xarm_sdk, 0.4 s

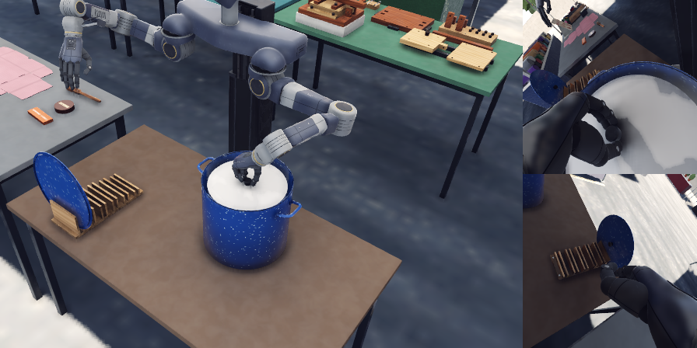R 401 -402 402, -11 -8 -99, 81 56 -14, 19, tips 51 87 76, 21 120 117, 4 123 122, -13 124 115, -30 109 99. L 363 350 275, -1 1 -100, 0 100 1, 25, tips 15 -27 124, 24 -66 125, 7 -67 125, -10 -43 56, -22 -42 51. Base. Camera 1377 1083 1345, -64 -43 -64, -59 81 5
right.set_servo_cartesian([401.1, -402.1, 401.6, -172.0, 0.0, 124.7])
right.set_gripper_position(171)
right.move_thumb(51.1, 87.0, 76.4)
right.move_index(20.7, 120.0, 116.8)
right.move_middle(3.8, 122.5, 122.1)
right.move_ring(-13.4, 123.8, 115.5)
right.move_little(-29.7, 108.6, 99.3)
left.set_servo_cartesian([362.8, 349.7, 275.0, 179.5, -0.5, 179.8])
left.set_gripper_position(222)
left.move_thumb(15.2, -26.6, 124.4)
left.move_index(24.0, -66.3, 125.0)
left.move_middle(6.7, -67.0, 124.9)
left.move_ring(-9.8, -42.9, 56.1)
left.move_little(-21.9, -42.2, 50.6)
base.move(0.0, 0.0, 0.0)

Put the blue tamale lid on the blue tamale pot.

right.set_servo_cartesian([400.9, -402.0, 401.7, -172.0, 0.0, 124.7])
right.set_gripper_position(170)
right.move_thumb(51.2, 86.7, 75.5)
right.move_index(20.8, 120.1, 116.8)
right.move_ring(-13.5, 123.7, 115.5)
right.move_little(-29.8, 108.6, 99.4)
left.set_servo_cartesian([363.0, 327.0, 309.0, 179.5, -0.5, 179.9])
left.set_gripper_position(345)
left.move_thumb(15.2, -19.5, 124.4)
left.move_index(24.0, -73.7, 125.0)
left.move_middle(6.7, -74.1, 125.0)
left.move_ring(-9.8, -41.3, 61.4)
left.move_little(-21.5, -39.7, 56.5)
